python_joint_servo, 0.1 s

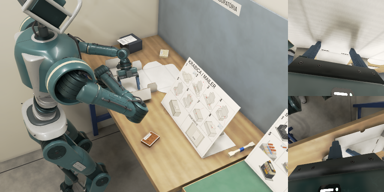R joints 50 15 -90 116 38 -88 104, 298 47 53, 21 18 -96, 9 98 20, 0. L joints 39 31 -56 87 72 -73 -59, 446 84 18, -6 -48 -88, 99 -14 0, 92. Torso joints 428. Base. Camera -174 -1137 1136, 38 66 -65, 87 -50 1
right.servo_j([0.875, 0.259, -1.565, 2.020, 0.656, -1.542, 1.812])
right.gripper.move(0.000)
left.servo_j([0.678, 0.544, -0.973, 1.519, 1.265, -1.279, -1.027])
left.gripper.move(0.092)
torso.move(0.428)
base.move(0.000, 0.000, 0.000)

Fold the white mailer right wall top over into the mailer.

right.servo_j([0.917, 0.269, -1.496, 1.987, 0.754, -1.548, 1.752])
left.servo_j([0.667, 0.538, -0.982, 1.503, 1.248, -1.261, -1.032])
